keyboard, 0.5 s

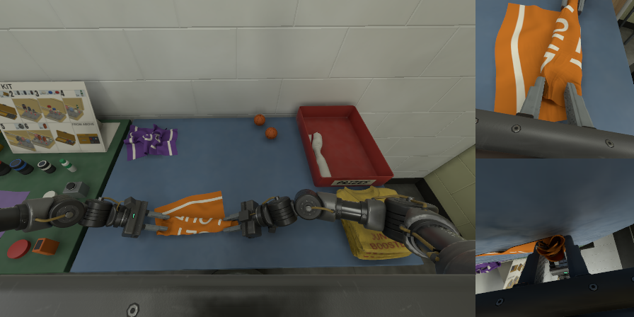R -36 693 209, -83 56 -3, 3 0 -100, 27. L -259 691 215, 83 56 3, 3 0 -100, 29. Base. Head 0 54. Camera 1510, 0 81 58, 100 0 0

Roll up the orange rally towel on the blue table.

R> x19 L> f1 s14 x23
